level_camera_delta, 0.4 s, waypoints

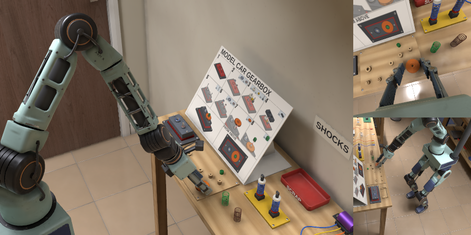R 68 1073 1020, 48 85 22, 41 0 -91, 54. Base. Camera 1104, -1 62 78, 100 1 0

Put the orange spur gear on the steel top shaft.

R500500500500500500482 B500500500
